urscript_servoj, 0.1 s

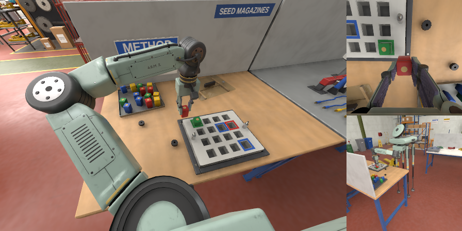R joints -40 110 74 115 -115 -96 -81, 604 -150 122, 1 1 -100, -4 100 1, 33. Torso joints 618. Base. Camera 234 -16 497, 66 -14 -74, -21 -98 0
servoj([-0.7046, 1.9190, 1.2858, 2.0113, -2.0004, -1.6734, -1.4179])
rq_move(184)
set_torso([0.618])
set_base([0.000, 0.000, 0.0000])

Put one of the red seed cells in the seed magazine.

servoj([-0.6248, 1.9378, 1.2700, 2.0795, -2.0375, -1.6419, -1.5668])
rq_move(199)
set_torso([0.619])
set_base([0.000, 0.000, 0.0001])
